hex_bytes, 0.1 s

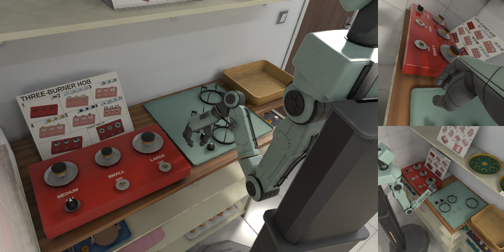R 106 814 835, -1 100 -1, -100 -1 -1, 26, tips 19 33 149, 30 79 150, 8 79 150, -13 48 80. Base. Camera 909, 6 65 76, 100 -9 0

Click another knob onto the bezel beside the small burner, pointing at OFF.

74E73D8347EC7FC8D8C4C800800800800800800800800800800800800800800800
